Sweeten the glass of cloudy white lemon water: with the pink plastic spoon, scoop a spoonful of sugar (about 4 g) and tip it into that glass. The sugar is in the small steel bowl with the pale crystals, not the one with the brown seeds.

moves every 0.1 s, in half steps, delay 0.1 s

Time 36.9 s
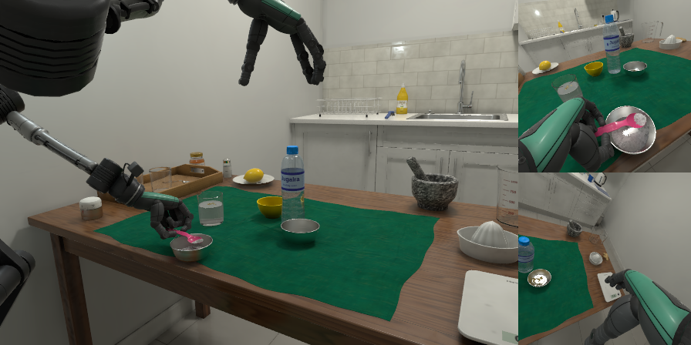C513 R508497403500600500598500521096t515488623i521606624m504606625r487607622l472604602e456486326 L450584450539589474437506423004t517467606i518440608m507456571r490459563l479460557e343503463

hold
hold
hold
hold
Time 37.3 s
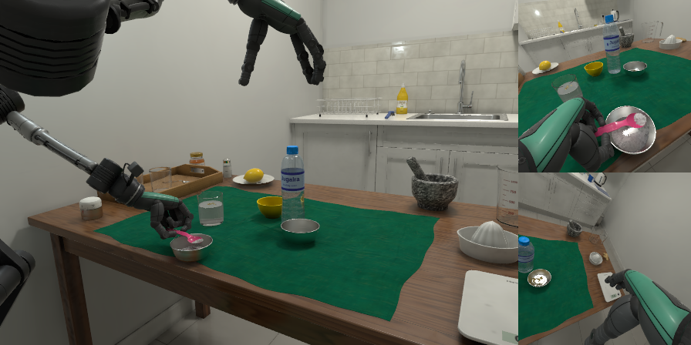C513 R508497403500600500598500521096t515488623i521606624m504606625r487607622l472604602e456486326 L450584450539589474437506423004t517467606i518440608m507456571r490459563l479460557e343503463

hold
hold
hold
hold
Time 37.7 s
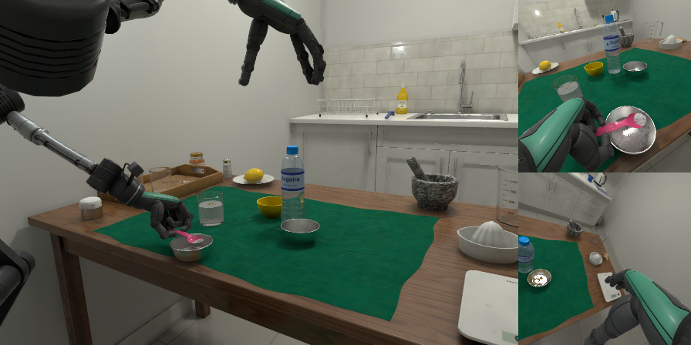C513 R508497403500600500598500521096t515488623i521606624m504606625r487607622l472604602e456486326 L450584450539589474437506423004t517467606i518440608m507456571r490459563l479460557e343503463

hold
hold
hold
hold
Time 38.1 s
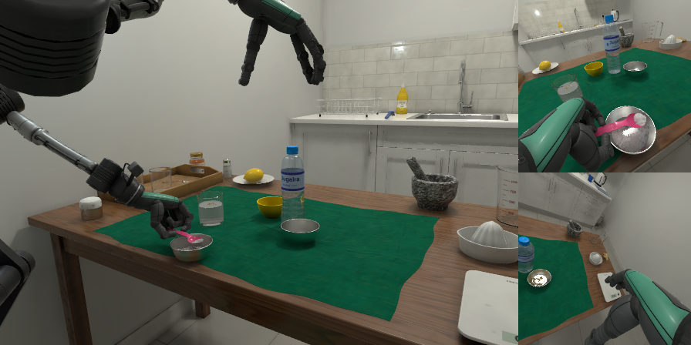C513 R508497403500600500598500521096t515488623i521606624m504606625r487607622l472604602e456486326 L450584450539589474437506423004t517467606i518440608m507456571r490459563l479460557e343503463

hold
hold
L494488511498500499500
L485478522
